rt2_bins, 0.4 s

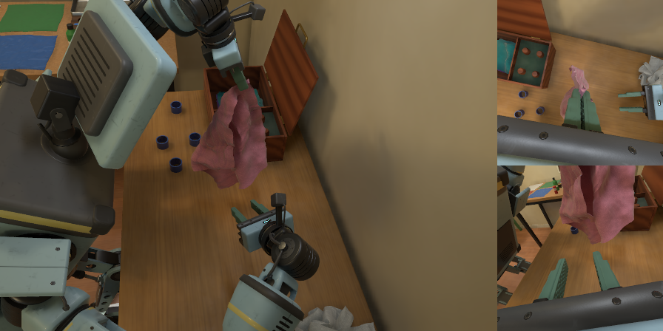R 497 -100 222, -27 87 -42, 96 29 0, 40. L 507 74 448, 40 3 -92, -2 -100 -4, 2. Base. Camera 353 -606 959, 18 64 -74, 98 -19 7

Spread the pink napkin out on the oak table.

0 128 128 128 128 128 128 163 128 128 128 128 128 128 248 128 128 128
